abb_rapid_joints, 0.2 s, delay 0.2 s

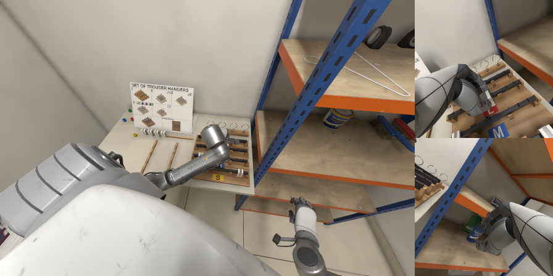R joints 42 53 -115 118 -44 -85 127, 447 -187 922, 49 5 -87, 87 7 49, 26, tips 15 30 134, 25 71 135, 6 72 136, -11 72 131. L joints 7 19 -29 125 -6 -92 62, 533 198 994, 9 -19 -98, -91 -41 0, 18, tips 16 -34 134, 25 -68 135, 7 -67 135, -11 -47 60. Torso joints 900. Base. Head 33 51. Camera 118 41 1593, 53 34 -78, 55 -84 0
T_ROB_R: MoveAbsJ [41.7,53.5,-115.2,118.2,-43.9,-84.9,126.5], vmax, fine, tool0;
T_ROB_R: g_MoveTo 25.6;
T_ROB_R: Set_thumb [15.1,29.6,134.1];
T_ROB_R: Set_index [25.1,71.2,135.3];
T_ROB_R: Set_middle [6.5,71.6,135.5];
T_ROB_R: Set_ring [-11.1,72.1,131.2];
T_ROB_L: MoveAbsJ [7.0,19.1,-28.7,124.7,-6.0,-91.6,62.4], vmax, fine, tool0;
T_ROB_L: g_MoveTo 17.7;
T_ROB_L: Set_thumb [15.8,-34.0,133.9];
T_ROB_L: Set_index [25.4,-68.3,135.0];
T_ROB_L: Set_middle [6.5,-67.5,135.3];
T_ROB_L: Set_ring [-10.9,-46.8,60.3];
Set_torso [899.8];
Set_base [0.0,0.0,0.0];
Set_head [33.1,50.9];

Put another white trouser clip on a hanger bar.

T_ROB_R: MoveAbsJ [41.7,53.4,-115.2,118.1,-43.9,-84.9,126.6], vmax, fine, tool0;
T_ROB_R: g_MoveTo 25.7;
T_ROB_R: Set_thumb [15.3,30.1,134.2];
T_ROB_L: MoveAbsJ [10.4,12.1,-37.1,116.8,-13.3,-91.3,67.7], vmax, fine, tool0;
T_ROB_L: g_MoveTo 2.2;
T_ROB_L: Set_thumb [15.9,-48.5,129.7];
T_ROB_L: Set_index [24.4,-60.3,133.0];
T_ROB_L: Set_middle [6.1,-59.7,132.4];
T_ROB_L: Set_ring [-10.9,-46.2,60.0];
